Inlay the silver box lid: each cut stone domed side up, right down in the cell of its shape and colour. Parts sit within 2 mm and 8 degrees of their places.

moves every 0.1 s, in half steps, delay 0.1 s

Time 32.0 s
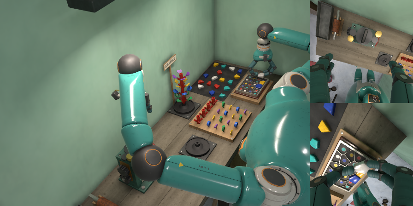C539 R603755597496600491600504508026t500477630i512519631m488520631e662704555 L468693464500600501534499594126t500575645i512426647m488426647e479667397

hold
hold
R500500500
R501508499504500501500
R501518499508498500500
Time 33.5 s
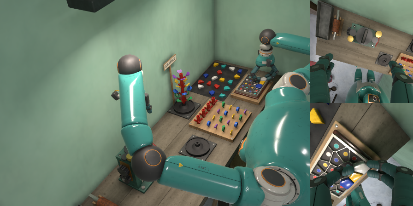C539 R604760596497600495599504514026t500477630i512519631m488520631e664706552 L468693464500600501534499594126t500575645i512426647m488426647e479667397

Ri500506500m500505500
Rt500498500
hold
R492496500500502500500
R476490504500508500500t500501500
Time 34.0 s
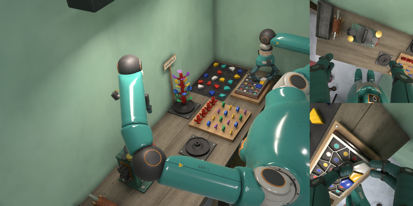C539 R604760596497600495599504515035t500473630i512525631m488525631e664706552 L468693464500600501534499594126t500575645i512426647m488426647e479667397

R450486506501518499500
R418488510501530499500
R397492514501538499500
R389496515501540499500
R389500513501540499500
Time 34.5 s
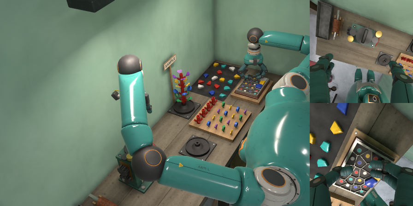C539 R588757598498600496600502494035t500474630i512526631m488526631e654703562 L468693464500600501534499594126t500575645i512426647m488426647e479667397

R388506511501542499500
R389518513503542500500
R391534514503540500500
R404542513501534501500
R431536509501526501500
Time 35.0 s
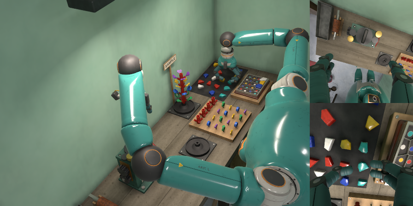C539 R558761601499600498590500457035t500474630i512526631m488526631e628693576 L468693464500600500534499594126t500575645i512426647m488426647e479667397

R460522505501516501500
R486510503
hold
hold
hold
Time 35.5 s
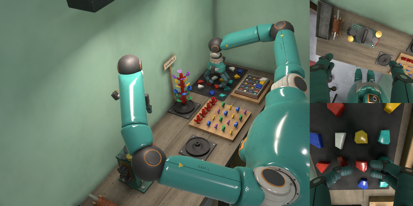C539 R548766603499600498584500445035t500474630i512526631m488526631e616686578 L468693464500600501534499594126t500575645i512426647m488426647e479667397

R499510499t500505500i500494500m500495500
R499518499
Rm500495500
Rt500502500i500494500m500494500
Rt500502500i500494500m500495500
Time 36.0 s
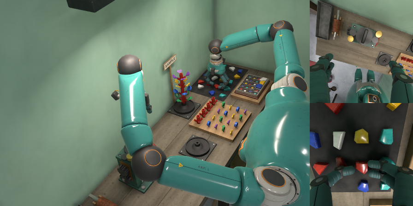C539 R548768603498600498584501445026t500478629i512520631m488521631e615685578 L468693464500600501534499594126t500575645i512426647m488426647e479667397

Rt500503500i500494500m500494500
Rt500499500i500499500m500494500
Rt500501499i500498499m500498499
Rt500504498i500497498m500498498
Rt500506496i500496497m500497497
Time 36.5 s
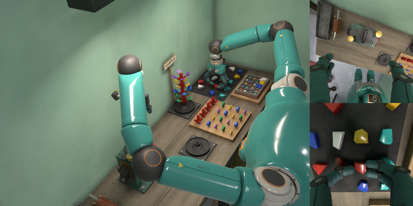C539 R548768602498600498584500445022t500478630i512516631m488516631e615685578 L468693464500600501534499594126t500575645i512426647m488426647e479667397

R504494496500492500500t500506497i500496498
R511478492500478500500t500507497i500494498m500495498
R526460483500456500500e550526494
R540448472500430500500e562534490
R550444465500414500500e571538484
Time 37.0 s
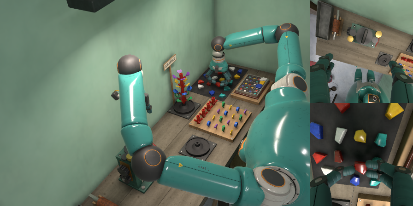C539 R552763600498600498595501467021t500478630i512517631m488517631e621689578 L468693464500600501534499594126t500575645i512426647m488426647e479667397

R551446464500408500500
R554462464499404499500
R553482463499404499500
R553500463500406500500
R551508464500408500500
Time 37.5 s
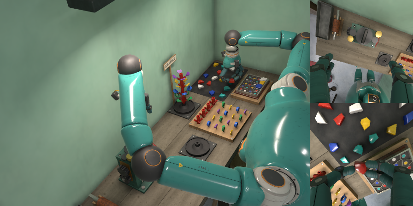C539 R566753590498600498586502552021t500478630i512517631m488517631e638699573 L468693464500600501534499594126t500575645i512426647m488426647e479667397

R543512470500420500500
R530514479499442499500e527508482
R517514489499468499500
R506506494500488500500
R501500499
